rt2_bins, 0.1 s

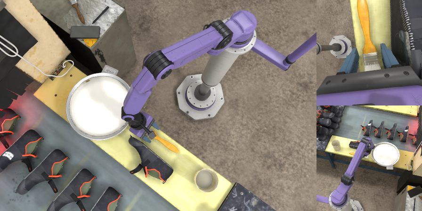R 516 -48 26, -3 44 -90, 100 6 0, 56. Camera 598 60 1108, -18 -14 -97, -60 80 -1

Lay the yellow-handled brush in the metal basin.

0 128 128 127 128 128 128 103
